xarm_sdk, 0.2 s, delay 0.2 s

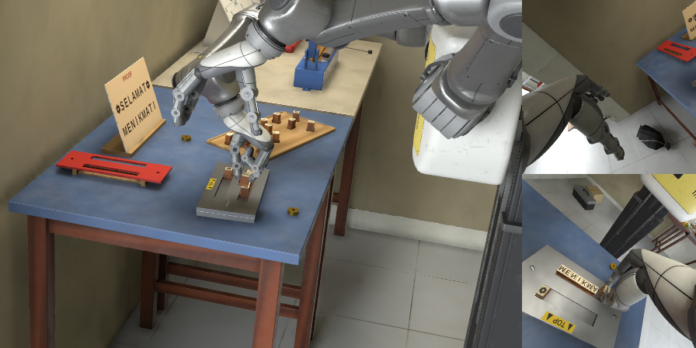R 471 8 73, 14 1 -99, -99 -8 -14, 4, tips 16 37 134, 17 64 135, 7 49 68, -11 47 60. L 445 400 332, 0 0 -100, -100 0 0, 104, tips 9 10 133, 25 -112 135, 6 -113 135, -11 -113 131. Base. Camera 152 1683 815, 15 -90 -40, -97 -21 9
right.set_servo_cartesian([471.0, 8.4, 73.3, -172.2, 0.0, -85.5])
right.set_gripper_position(30)
right.move_thumb(16.3, 36.6, 133.9)
right.move_index(16.9, 64.1, 135.2)
right.move_middle(7.2, 48.7, 67.6)
right.move_ring(-10.8, 47.0, 60.3)
left.set_servo_cartesian([445.5, 400.5, 332.5, 179.8, -0.1, -89.9])
left.set_gripper_position(850)
left.move_thumb(8.8, 10.0, 133.1)
left.move_index(24.9, -112.5, 134.8)
left.move_middle(6.5, -112.6, 135.3)
left.move_ring(-11.3, -113.2, 131.3)
base.move(0.0, 0.0, 0.0)

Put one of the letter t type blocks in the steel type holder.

right.set_servo_cartesian([471.6, 8.1, 70.6, -172.2, 0.1, -85.5])
right.set_gripper_position(0)
right.move_thumb(17.3, 53.6, 128.3)
right.move_index(19.7, 47.7, 129.0)
right.move_middle(7.2, 48.1, 67.9)
right.move_ring(-10.8, 46.4, 60.4)
left.set_servo_cartesian([445.4, 400.4, 332.5, 179.8, -0.1, -89.9])
